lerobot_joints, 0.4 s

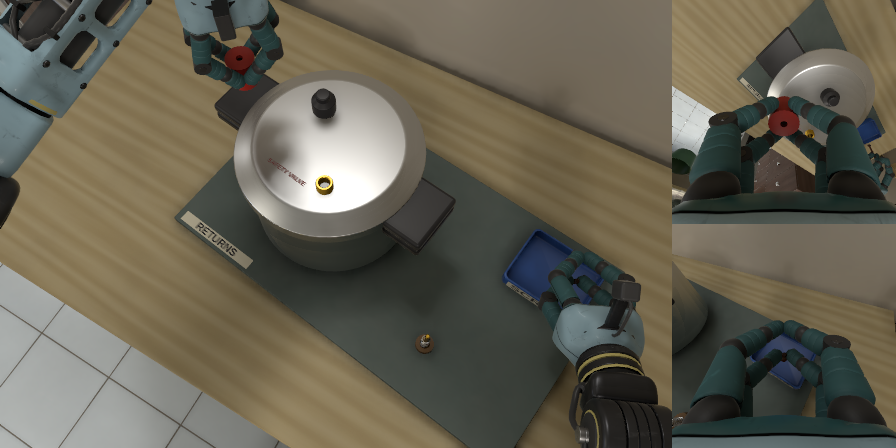R joints 27 28 -33 82 -143 31 -90, 668 -162 131, 80 36 -49, 41 -91 0, 0, tips 19 -6 131, 19 7 131, -19 9 131, -19 -9 131. L joints 80 17 -42 39 47 -108 144, 635 262 290, 0 0 -100, 68 -73 0, 8, tips 19 12 130, 19 -13 130, -19 -6 131, -19 8 130. Torso joints 794. Base. Camera 344 -61 807, 32 24 -92, 52 -86 -5
{"right_j1.pos": 27.2, "right_j2.pos": 28.2, "right_j3.pos": -33.4, "right_j4.pos": 81.8, "right_j5.pos": -143.1, "right_j6.pos": 31.1, "right_j7.pos": -89.8, "right_grip.pos": 0, "right_thumb_x.pos": 18.6, "right_thumb_y.pos": -6.4, "right_thumb_z.pos": 130.7, "right_index_x.pos": 18.6, "right_index_y.pos": 6.7, "right_index_z.pos": 130.6, "right_middle_x.pos": -18.6, "right_middle_y.pos": 9.5, "right_middle_z.pos": 130.9, "right_ring_x.pos": -18.6, "right_ring_y.pos": -9.2, "right_ring_z.pos": 130.6, "left_j1.pos": 80.2, "left_j2.pos": 16.9, "left_j3.pos": -42.4, "left_j4.pos": 39.0, "left_j5.pos": 47.5, "left_j6.pos": -107.9, "left_j7.pos": 143.9, "left_grip.pos": 7, "left_thumb_x.pos": 18.9, "left_thumb_y.pos": 11.7, "left_thumb_z.pos": 130.2, "left_index_x.pos": 18.6, "left_index_y.pos": -12.8, "left_index_z.pos": 130.1, "left_middle_x.pos": -18.6, "left_middle_y.pos": -6.3, "left_middle_z.pos": 130.7, "left_ring_x.pos": -18.6, "left_ring_y.pos": 7.8, "left_ring_z.pos": 129.6, "t1.pos": 793.5, "forward.pos": 0.0, "left.pos": 0.0, "turn_left.pos": 0.0}

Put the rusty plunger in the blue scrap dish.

{"right_j1.pos": 33.5, "right_j2.pos": 22.9, "right_j3.pos": -37.3, "right_j4.pos": 68.3, "right_j5.pos": -139.2, "right_j6.pos": 25.8, "right_j7.pos": -95.1, "right_grip.pos": 0, "right_thumb_x.pos": 18.6, "right_thumb_y.pos": -4.4, "right_thumb_z.pos": 129.9, "right_index_x.pos": 18.6, "right_index_y.pos": 2.8, "right_index_z.pos": 129.1, "right_middle_x.pos": -18.6, "right_middle_y.pos": 4.8, "right_middle_z.pos": 128.6, "right_ring_x.pos": -18.6, "right_ring_y.pos": -4.8, "right_ring_z.pos": 128.8, "left_j1.pos": 80.3, "left_j2.pos": 16.8, "left_j3.pos": -42.5, "left_j4.pos": 38.7, "left_j5.pos": 47.4, "left_j6.pos": -107.8, "left_j7.pos": 143.8, "left_grip.pos": 0, "left_thumb_x.pos": 17.8, "left_thumb_y.pos": 3.0, "left_thumb_z.pos": 126.4, "left_index_x.pos": 22.6, "left_index_y.pos": -0.8, "left_index_z.pos": 125.1, "left_middle_x.pos": -16.6, "left_middle_y.pos": 1.7, "left_middle_z.pos": 127.7, "left_ring_x.pos": -15.6, "left_ring_y.pos": 2.7, "left_ring_z.pos": 127.5, "t1.pos": 793.5, "forward.pos": 0.0, "left.pos": 0.0, "turn_left.pos": 0.0}
